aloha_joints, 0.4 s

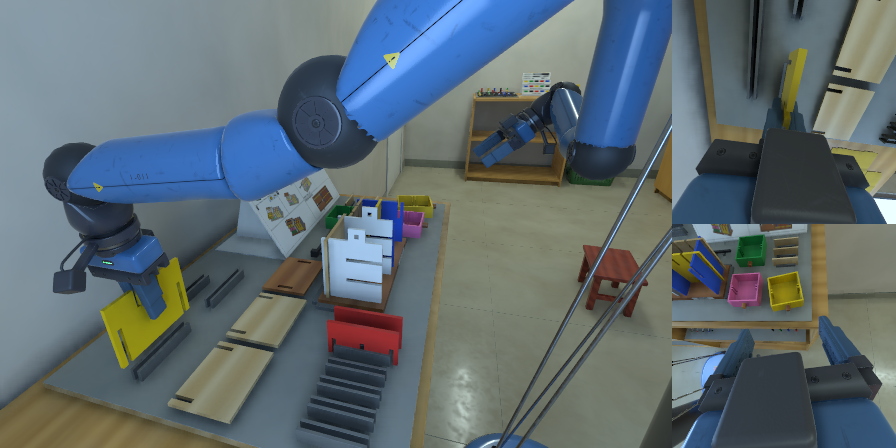R joints 79 -5 112 52 -107 -82, 304 -473 999, 72 26 -64, 34 -94 1, 94. L joints 12 44 39 10 -84 -94, 665 304 925, 3 -17 -99, -99 -17 0, 10. Torso joints 786. Base. Camera 188 583 1267, 43 -80 -42, -89 -46 -4
[0.214, 0.775, 0.687, 0.172, -1.471, -1.635, 0.11, 1.373, -0.083, 1.954, 0.914, -1.871, -1.434, 1.00, 0.786, 0.000, 0.000, 0.000]

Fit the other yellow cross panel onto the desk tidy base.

[0.192, 0.713, 0.817, 0.172, -1.535, -1.602, 0.00, 1.375, -0.082, 1.955, 0.916, -1.874, -1.433, 1.00, 0.785, 0.000, 0.000, 0.000]
